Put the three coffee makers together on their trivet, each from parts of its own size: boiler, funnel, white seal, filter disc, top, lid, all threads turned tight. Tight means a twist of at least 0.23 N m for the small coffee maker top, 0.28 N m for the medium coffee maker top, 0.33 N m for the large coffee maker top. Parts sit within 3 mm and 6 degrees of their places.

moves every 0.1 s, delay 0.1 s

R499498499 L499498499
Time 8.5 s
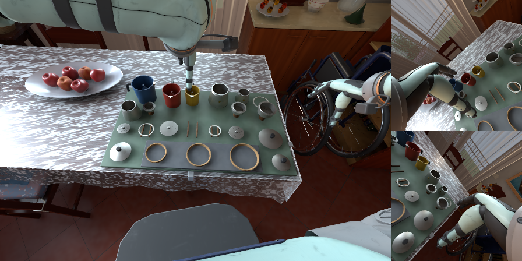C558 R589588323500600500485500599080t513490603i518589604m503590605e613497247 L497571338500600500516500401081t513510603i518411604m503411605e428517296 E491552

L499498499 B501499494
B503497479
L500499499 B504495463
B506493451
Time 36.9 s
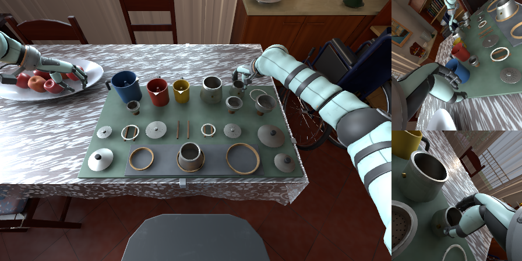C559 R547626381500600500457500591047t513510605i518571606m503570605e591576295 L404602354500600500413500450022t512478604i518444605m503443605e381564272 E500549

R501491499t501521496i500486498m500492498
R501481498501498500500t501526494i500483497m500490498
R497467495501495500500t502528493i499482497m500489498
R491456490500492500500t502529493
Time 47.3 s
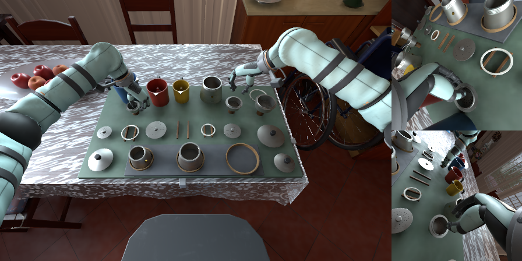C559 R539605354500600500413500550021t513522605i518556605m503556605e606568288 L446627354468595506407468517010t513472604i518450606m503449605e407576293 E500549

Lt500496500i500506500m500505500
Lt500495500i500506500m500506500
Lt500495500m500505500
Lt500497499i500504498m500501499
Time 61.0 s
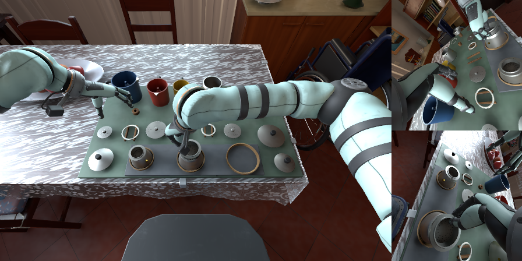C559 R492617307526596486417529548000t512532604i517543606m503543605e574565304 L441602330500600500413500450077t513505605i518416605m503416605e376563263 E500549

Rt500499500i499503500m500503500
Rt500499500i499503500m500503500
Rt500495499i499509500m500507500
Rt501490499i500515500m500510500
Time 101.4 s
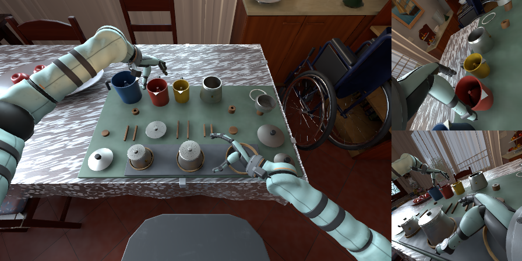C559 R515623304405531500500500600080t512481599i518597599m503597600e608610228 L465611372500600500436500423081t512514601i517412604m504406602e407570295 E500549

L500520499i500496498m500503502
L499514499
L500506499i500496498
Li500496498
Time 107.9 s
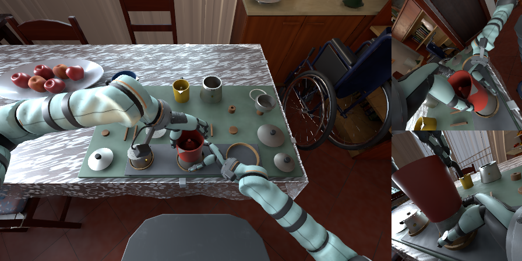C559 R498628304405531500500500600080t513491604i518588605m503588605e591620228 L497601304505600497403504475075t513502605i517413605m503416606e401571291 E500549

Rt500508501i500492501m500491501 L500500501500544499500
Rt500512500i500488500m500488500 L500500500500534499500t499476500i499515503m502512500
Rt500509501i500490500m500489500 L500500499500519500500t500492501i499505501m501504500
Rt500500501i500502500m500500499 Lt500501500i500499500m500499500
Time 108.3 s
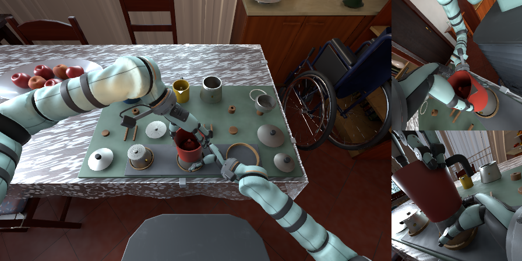C559 R498629304405531500500500600076t512493603i518580606m503582606e591620228 L497601304504600494404505529075t513502605i517413605m503416606e406571294 E500549

Rt501512504i500496502m500497500 Lm500498500
Rt500522502i499487502m500492500 Lt500501500i500498499m500498500
Rt501531501i499480501m500488500 Lt500501500i500499500m500498500
Lt500502500i500498499m500497500
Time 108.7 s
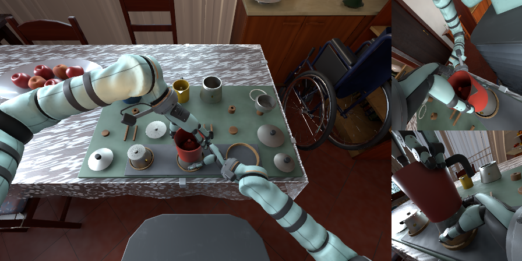C559 R498628304405531500500500600070t513497606i518579606m503581605e591620228 L497602304503600494406505534081t513505604i518410604m503414606e407571295 E500549

Rt500528500i499480499m500486499 Li500497499m500498500
Lt501501500
Li500501500
Lt501499500
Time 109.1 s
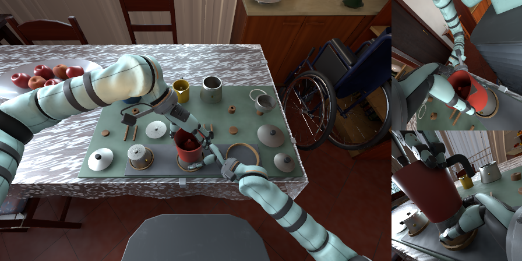C559 R498628304405531500500500600068t513498606i518577606m503580605e591620228 L497602304503600494406505534081t513508604i518407603m503412606e407571295 E500549

Li500502501
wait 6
Li499502501
hold
hold
hold
Li500502501
hold
Rt499528500m501487500
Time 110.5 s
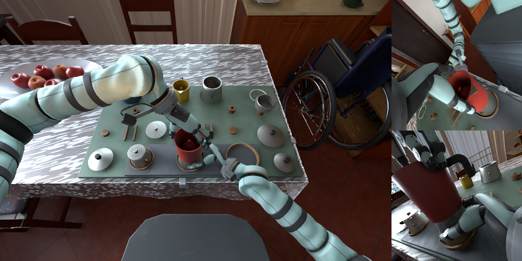C559 R498628304405531500500500600068t513498606i518577606m504580605e591620228 L497602304503600494406505534081t513507604i517409604m503412606e407571295 E500549

hold
Li500502501
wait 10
Rt498527501i500481500
hold
hold
Li500503501
hold
hold
hold
Li500501500
hold
hold
Li499500500
hold
hold
hold
hold
L500487500t499504499i500497499m500496498
L502475501500498498500t499511495i501490496m500490495
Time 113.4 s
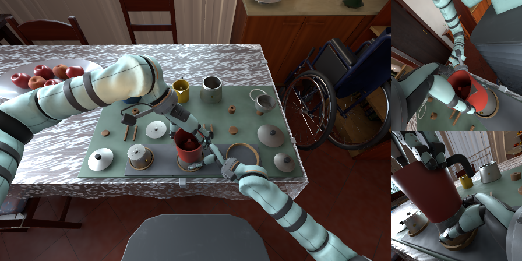C559 R498628304405531500500500600068t513498606i518577606m504580605e591620228 L497602304503600494406505534081t514507604i517410604m503412606e407571295 E500549

Rt499526501 L513471506499493491500t500516492i501487492m500489493
L526473511499488485500t499516490i501488491m501488492
L536484516499485482500t498510493i500492493m501490493
L541495519499484481500t500505495
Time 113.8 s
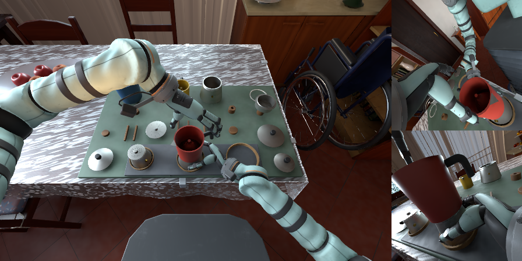C559 R498628304405531500500500600068t513498606i518577606m504580605e591620228 L503591307515599494404516525081t513522597i518399597m503400599e408569296 E500549

L541505518500484482500e523539494
L537511516500485483500t501501499
L523518509500491488500
L509522501
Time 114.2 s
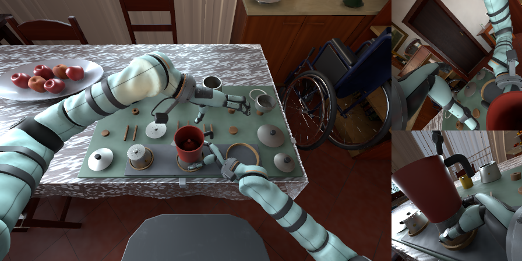C559 R498628304405531500500500600068t513498606i519577606m504580605e591620228 L521592315541591498409541502081t513527592i517394593m504393594e417583294 E500549

L507516493501498498500
L511505485
L512500474
L510498466
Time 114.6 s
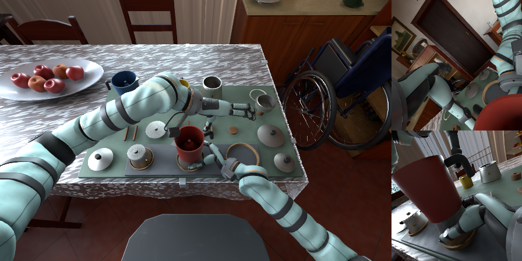C559 R498628304405531500500500600068t513498606i519577606m504580605e591620228 L525599314545589500411545499081t513528592i517394593m504393594e420590291 E500549

L502499463
L492499463
L483499467
L475499472t502500500e476505484
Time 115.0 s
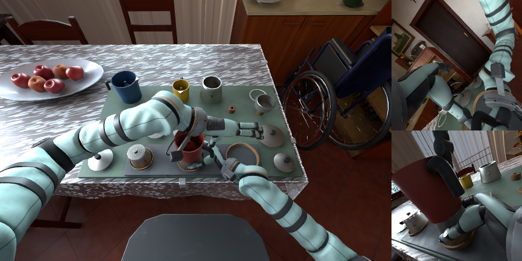C559 R498628304405531500500500600068t513498606i519577606m504580605e591620228 L526599298546589501411546499081t512528592i517394593m504393594e418594288 E500549

L468499481t502500500e470500482
L465499490e465494482
L464499500e464487484
L465500509e467483486
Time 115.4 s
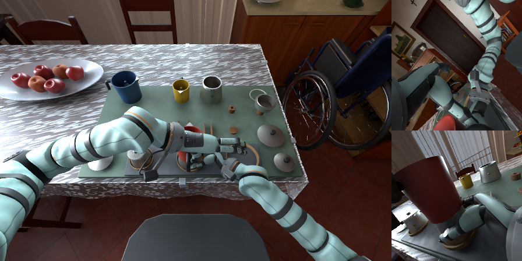C559 R498628304405531500500500600068t513498606i519577606m504580605e591620228 L515599290546589501411546499081t513527593i517394593m504393594e405594280 E500549

L470500520t501502499e475483490
L476499528e485486495
L485499533t499502499
L494499535
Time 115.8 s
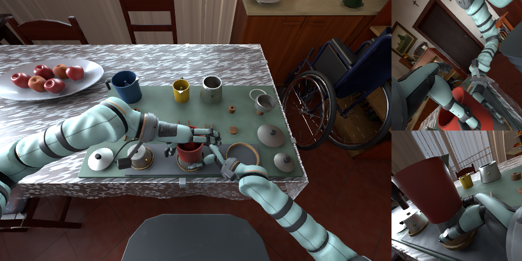C559 R498628304405531500500500600068t513498606i518577606m504580605e591620228 L501599296546589500411546499081t515527593i517394593m504393594e394587275 E500549

L505499535t498501499
L515499533t498501499
Rt500525501i498482500 L524499527
L530499520t498500500
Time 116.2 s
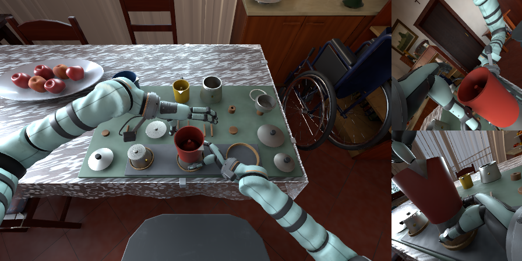C559 R498628304405531500500500600068t513498606i518577606m504580605e591620228 L502599313546589500411546499081t514529592i517394593m504393594e399586281 E500549

L534499510t498499500
L536499501t498499500
L535499491
L533498482t499499501
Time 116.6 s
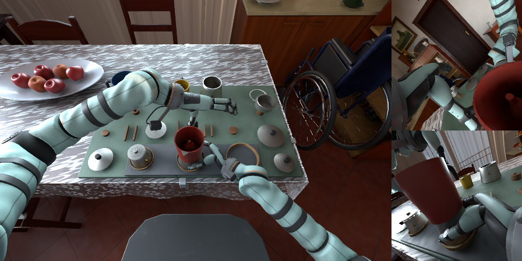C559 R498628304405531500500500600068t513497605i518577606m504579606e591620228 L514599319545589499411545499081t513529591i517394593m504393594e412587290 E500549

L526498473t499498501
L518498467
L508499463t500499501e503511494
L499499462t501499501e496512490
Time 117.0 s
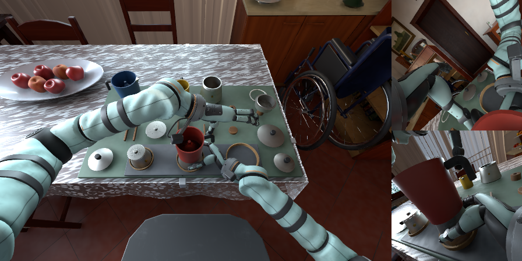C559 R498628304405531500500500600068t513497605i518576606m504579606e591620228 L527599309545589500411545499081t511528592i517394593m504393594e419589292 E500549

L488499464t502500500e488510487
L479499468e480507485
L472499475t503501499e472502484
L467499484t503502499e467495483
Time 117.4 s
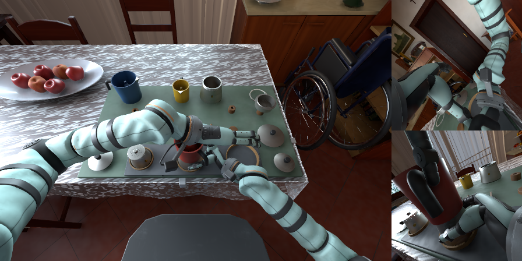C559 R498628304405531500500500600068t513497605i518576606m504579606e591620228 L523599294546589501411546499081t511527592i517394593m504393594e413593286 E500549

L464499494e464489483
L464499504e465484484
L467500514t501503498e470482487
L471500522e478482491
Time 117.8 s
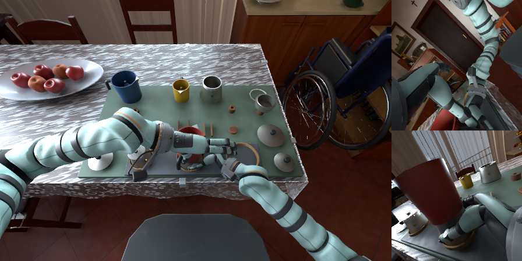C559 R498628304405531500500500600068t513497605i518576606m504579606e591620228 L508599291546589501411546499081t513528592i517394593m504393594e398589278 E500549

L480499529e489487498
L488499534t499502498e500492505
L498499536t498502498
L508499535t497502498
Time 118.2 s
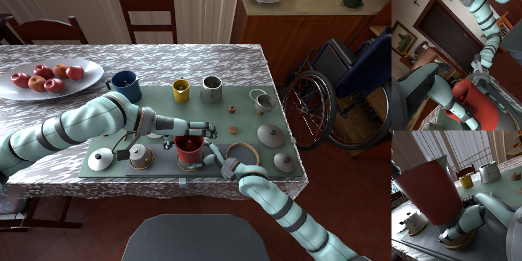C559 R498628304405531500500500600068t513497605i517576606m504579606e591620228 L499600303546589500411546499081t515529591i517394593m504393594e392584277 E500549

L518499531
L525499525t497501499
Rt499526501i500482499m500488500 L525499516
L521497509
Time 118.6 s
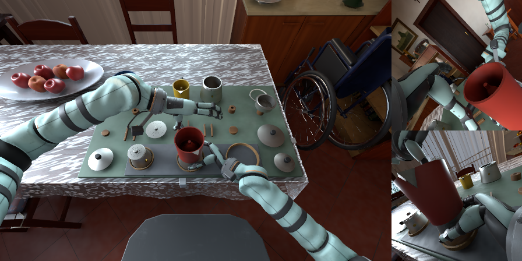C559 R498628304405531500500500600068t513497605i517576606m504579606e591620228 L505600317546589499411546499081t512531589i517394593m504393594e402584285 E500549

L512487503t499500499
L502476498500498502500t500499500i500503502m500503502
L491476486498492511500t501492506i500508506m500509506
L482483475496485519500t502489509i500510507m500510507
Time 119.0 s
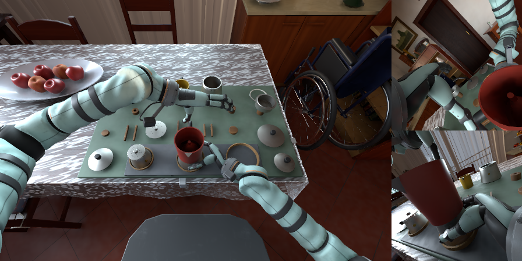C559 R498628304405531500500500600068t513497605i518576606m504579606e591620228 L511595319544590500410544498081t511531589i517394593m504394595e406580290 E500549

L477492469495481523500t501489509i500505504m500505504e485456506
L477500469495480523500t501492506i500504503m500504503
L483508477496483519500t500497503i500501501m500501501
L490513486497488515500t500500499i500507503m500505502
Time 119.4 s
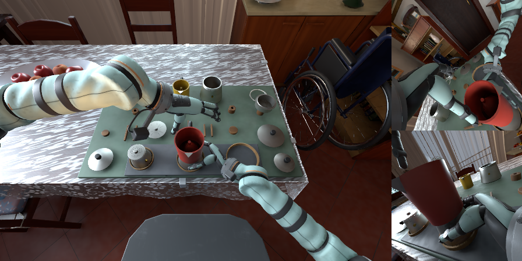C559 R498628304405531500500500600068t513497605i518576606m503579606e591620228 L501592308514599502405514472081t512519599i517402600m504402601e400562293 E500549

L496508493498494509500t500504497i500502500m500501500
Lt500499500
L500499499t500494503i500503501m500502500
Lt501484506i500510504m500506502
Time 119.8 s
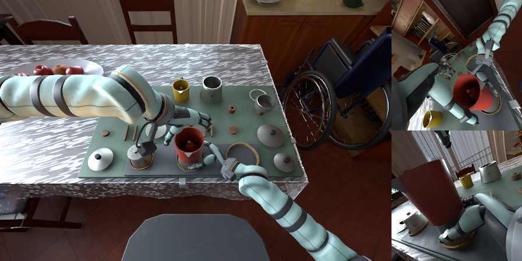C559 R498628304405531500500500600068t513497605i518576606m504579606e591620228 L497596304500600500408500461081t513520598i517406601m504405602e402558296 E500549

Lt500499501i500498500m500499500
Lt500495501i500501500m500501500
Lt500506498i501494498m500496499
hold
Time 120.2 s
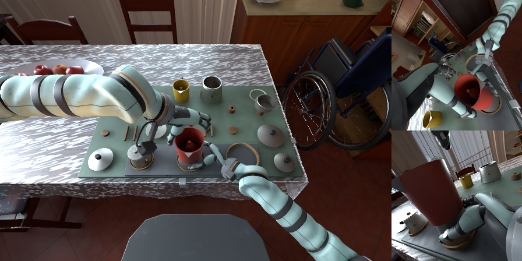C559 R498628304405531500500500600068t513497605i518576606m504579606e591620228 L497596304500600500408500461081t513512602i517409602m504407603e403558296 E500549

Lt500505498
Li500498499
hold
L500501499t500497502i500503502m500503502
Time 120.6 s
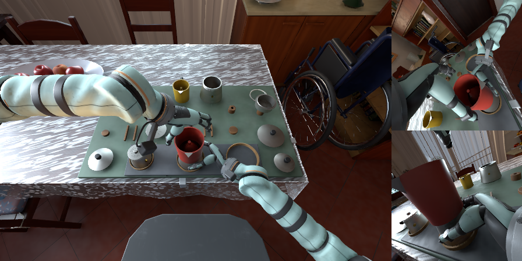C559 R498628304405531500500500600068t513497605i518576606m504579606e591620228 L497596304500600500408500461081t513516600i518405601m504404602e403558296 E500549

L500511498t500497501m500502500
L500519497t500486504i499511504m500506502
L500516497t500497501i500504502m500501501
L500508498t500491502i500508502m500503501
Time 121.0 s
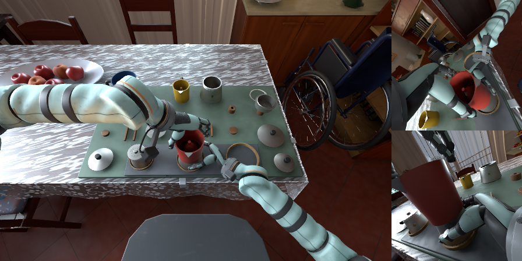C559 R498628304405531500500500600068t513497605i518576606m504579606e591620228 L497601304500600500408500461081t513511602i518410604m504407603e402562295 E500549

Lt500492502i500507502m500503501
Lt500491502i500508502m500504500
Lt500489503i499510503m500506502
L500500499500501500500t500486503i499512503m500506502
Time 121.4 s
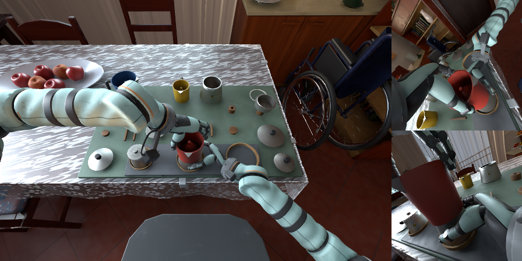C559 R498628304405531500500500600068t513497605i518576606m503579606e591620228 L497603304500600500408500461080t513506604i518414605m504412604e402563295 E500549

L500500500500507500500t500485503i499513503m500505501
L500500500500514500500t501480503i500518503m500507500
L500500499500522500500t500478503i500519502
L499501500500528500500t500476503
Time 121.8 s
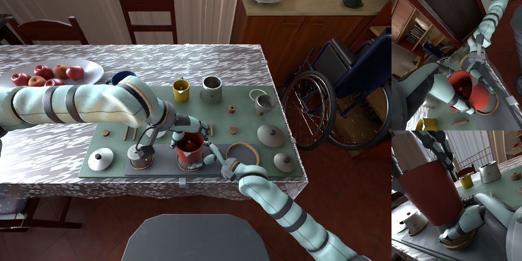C559 R498628305405531500500500600068t513497605i518576606m503579606e591620228 L498603304500600500404500471079t513507604i518414605m504417606e402563295 E500549

L499501500500530500500t500474503m500506500
L500500499500530499500e508506504
L500500499500530499500t500473502i499517502m500508500
L500500500500530499500t500471502
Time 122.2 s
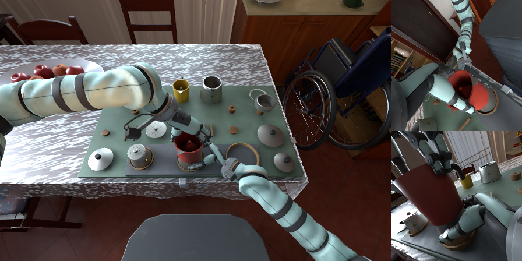C559 R498628304405531500500500600068t513497605i518576606m504579606e591620228 L497603304500600500402500519077t513506605i518416605m504417606e404563296 E500549

L501500500500525499500
L501500499500520499500t498470502i500520502m500509500
L500500499500518500500
L500500499499516500500t495468501i500521502m501510500
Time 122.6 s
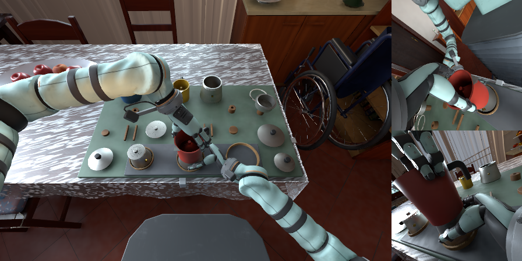C559 R498628304405531500500500600068t513497605i518576606m503579606e590621227 L497603304500600500414500551076t516505605i517416605m503417606e409564298 E500549

L501500498499511499500
Lt492467501i501522502
L500500498
Lt490467500i502522502
Rt499520502i499487501m501492501 Lt493475502i501517502m502507500
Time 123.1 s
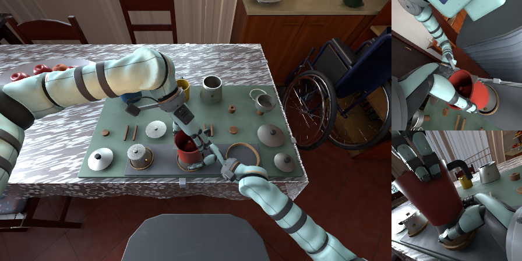C559 R499628304405531501501500600068t513497605i518576606m503579606e590621227 L497603304500600500420500560076t517505605i516416605m502417606e411563299 E500549

Rt499507501i500496500m500497500 Lt498492501i501506501m501502500
Rt500499500i500501500m500501500 Lt501501500i500499500m500499500
Rt500499500i500501500m500501500 Lt501501499i500499500
Rt500499500i500501500m500502500 L500500499t500501499i500498500m500498500
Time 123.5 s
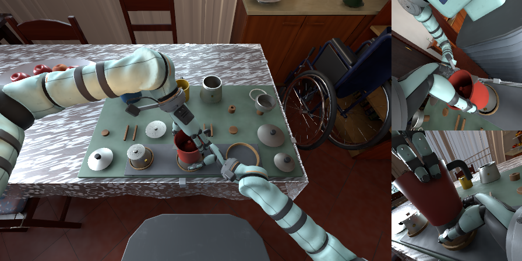C559 R498628304405531501501500600069t514496605i518577606m504580606e590621227 L497603304500600500420500560077t517506605i516416605m503417606e411564299 E500549

Rt500499500i500502500m500502500
Rt500496499i500503501m500506500
Rt500494498i500509499m500507500 Lt499500500i500501501
Rt499494498 Lt498500500
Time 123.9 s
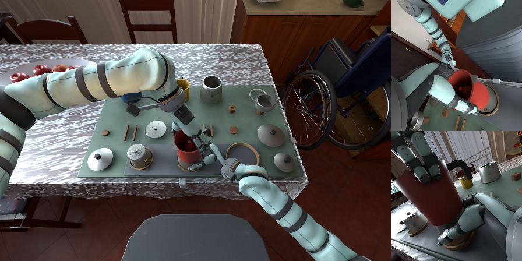C559 R498628304405531500500500600075t513493604i518579606m504582606e591620228 L497603304500600499421501561081t518508603i516413604m503415606e411564299 E500549

Rt499498499m500502499 Li500502501
Rt500501500 Li500504501
Rt500502501 Lt499499499
Li500504501
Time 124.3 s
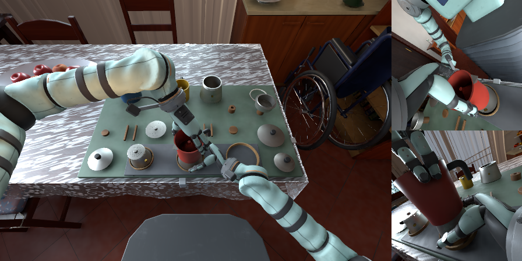C559 R498628304405531500500500600080t513489603i518587605m503588605e591620228 L497603304501600499421501561081t517509603i516412604m503415606e411564299 E500549

Lt501498500
Ri500501500 Lt499497500
Lt498496501i499503501
Lt499495501
Lt502495501
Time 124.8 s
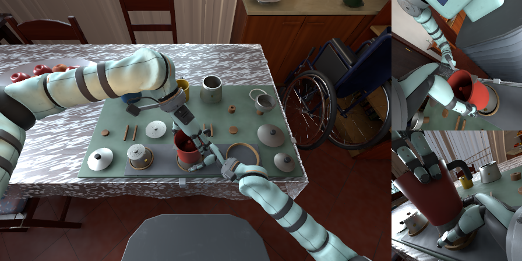C559 R498628304405531500500500600080t513490603i518588605m503588605e591620228 L497603304500600499421501561080t517507603i516413605m503415606e411564299 E500549

Lt502495501i500504501
L500499499t502494501
Lt501494501i500505501
Lt501493501
Lt501492502
Lt501492502
Li500504502
hold
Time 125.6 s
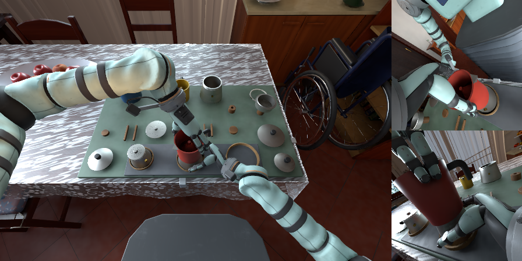C559 R498628304405531500500500600080t513490603i518587605m503588605e591620228 L497603304500600499421501562078t518505604i516414605m503415606e411564299 E500549

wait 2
Lt501491501
Li500507502
Lt501490501i500508502
hold
Li499508502
Lt501491501i499508502
Lt501492501
Li500509503
Lt500492501
